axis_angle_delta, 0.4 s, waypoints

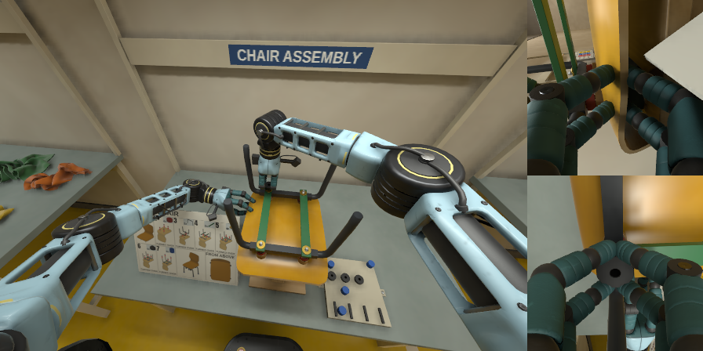R 545 24 1061, 0 0 -100, -100 7 0, 0, tips 19 -6 129, 19 7 129, -19 9 130, -19 -8 130. L 511 87 979, -11 -98 -17, 10 16 -98, 1, tips 19 10 130, 19 -7 130, -19 -6 130, -19 11 130. Base. Camera 137 8 1502, 72 6 -70, 8 -100 0

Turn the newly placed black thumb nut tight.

right position: 0.1 0.0 0.0; rotation: 0.00 0.00 -1.00 39.7; gripper: 0.8; thumb: -0.1 -0.9 0.2; index: 0.0 0.6 0.1; middle: 0.0 0.5 0.1; ring: 0.0 -0.5 0.1
left position: 0.0 0.1 0.0; rotation: 0.99 -0.05 -0.16 0.6; gripper: 0.0; thumb: 0.0 -2.7 -1.8; index: 0.0 3.2 -2.2; middle: 0.0 3.4 -2.4; ring: 0.0 -4.0 -3.4
base: 0.0 0.0 0.0
